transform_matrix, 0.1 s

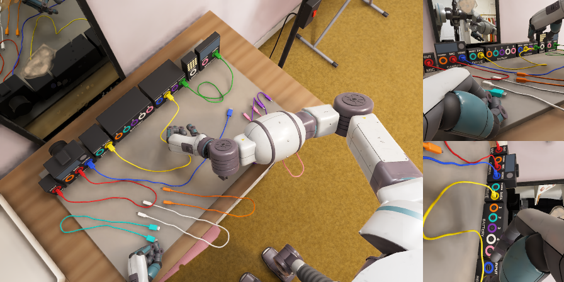R 705 -103 113, 62 -46 -64, 62 78 4, 14, tips 21 34 153, 23 82 155, 9 54 93. L 484 238 -6, 14 -56 -82, -94 18 -29, 0, tips 46 -81 125, 29 -56 79, 8 -50 80. Base. Camera 374 84 1095, 22 -22 -95, -70 -71 0
right matrix: -0.482 0.622 0.618 0.705 0.418 0.782 -0.461 -0.103 -0.770 0.036 -0.637 0.113; gripper: 0.014; thumb: 0.021 0.034 0.153; index: 0.023 0.082 0.155; middle: 0.009 0.054 0.093
left matrix: -0.311 -0.939 0.144 0.484 -0.811 0.184 -0.556 0.238 0.496 -0.290 -0.819 -0.006; gripper: 0.000; thumb: 0.046 -0.081 0.125; index: 0.029 -0.056 0.079; middle: 0.008 -0.050 0.080
base: 0.000 0.000 0.000

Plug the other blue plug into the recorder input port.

right matrix: -0.420 0.731 0.539 0.689 0.480 0.682 -0.551 -0.165 -0.770 0.028 -0.637 0.105; middle: 0.008 0.055 0.093
left matrix: -0.306 -0.942 0.139 0.485 -0.804 0.178 -0.567 0.238 0.509 -0.285 -0.812 -0.017; thumb: 0.042 -0.081 0.126; middle: 0.008 -0.049 0.082
